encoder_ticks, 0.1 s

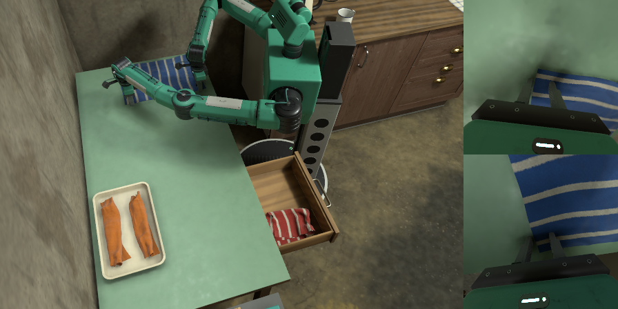R joints 97 42 -104 125 88 -81 63, 454 -151 813, 1 -3 -100, 34 -94 3, 36. L joints 86 -7 -87 33 86 -87 59, 768 -42 813, 0 -3 -100, 34 -94 3, 34. Torso joints 499. Base. Camera 278 1251 2139, 0 -60 -80, -100 -3 2
3155,2522,859,3466,3050,1131,2761,36,3029,1974,1059,2420,3030,1056,2720,34,499,0,0,2048

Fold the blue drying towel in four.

3152,2521,857,3462,3050,1132,2759,36,3026,1969,1058,2410,3030,1055,2714,35,498,0,0,2048
